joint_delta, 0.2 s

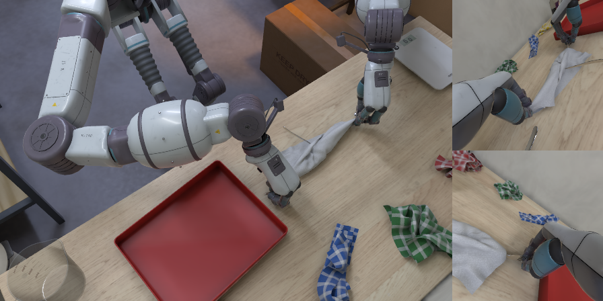R joints 112 43 -70 107 54 -84 57, 808 -128 875, -4 0 -100, 100 4 -4, 0, tips 24 48 152, 30 66 155, 6 60 152. L joints 107 56 -63 110 70 -70 22, 774 204 889, 0 0 -100, -87 49 0, 0, tips 22 -55 152, 32 -68 157, 7 -54 151. Torso joints 279. Base. Camera 1069 -467 1790, -41 29 -87, 58 82 0

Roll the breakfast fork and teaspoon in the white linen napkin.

R500503501500502502494500t489527487i498472486m500496498 L501493499501494496506500t503471486i496531487m500504497 B500500500
